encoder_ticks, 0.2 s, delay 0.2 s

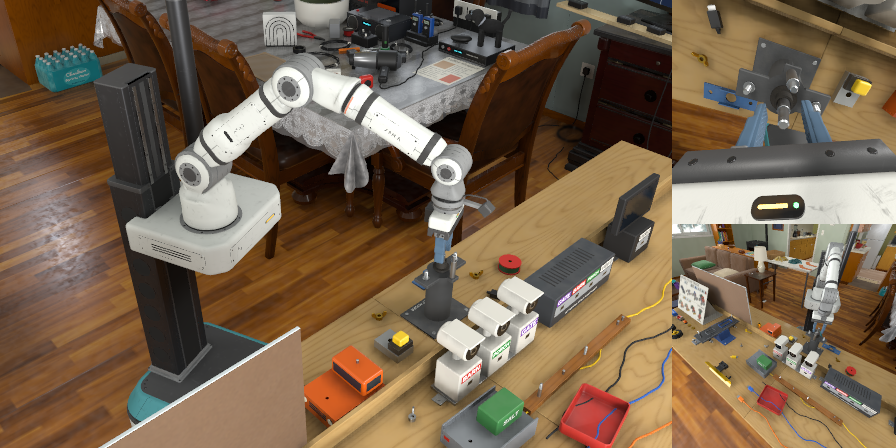R joints 0 41 74 0 65 -1, 701 -1 191, -1 0 -100, 2 -100 0, 40. Torso joints 490. Base. Camera 1039 -1200 1127, -37 73 -57, 90 44 -1
2049,2515,2891,2048,2791,2037,40,490,0,0,2048

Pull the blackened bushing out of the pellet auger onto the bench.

2049,2524,2901,2048,2772,1998,40,490,0,0,2048
